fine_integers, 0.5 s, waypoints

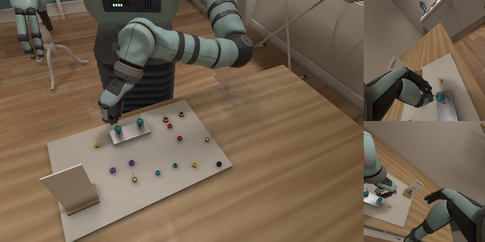R 435 -171 1135, 0 0 -100, 100 0 0, 81, tips 13 -10 103, 18 89 104, 3 90 105. L 493 -51 952, 0 0 -100, -76 65 0, 7, tips 12 -28 105, 20 -47 106, 6 -49 105. Camera 895 31 1401, -63 14 -76, 13 99 8
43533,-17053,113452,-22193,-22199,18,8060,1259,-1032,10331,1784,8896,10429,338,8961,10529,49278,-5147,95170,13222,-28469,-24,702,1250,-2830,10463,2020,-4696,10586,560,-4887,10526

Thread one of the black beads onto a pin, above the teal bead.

43533,-17048,113453,-22201,-22205,30,8060,1258,-1031,10331,1784,8896,10429,337,8961,10529,49278,-5157,92462,13230,-28472,-29,0,1342,-3441,10297,1933,-4325,10468,547,-4711,10413
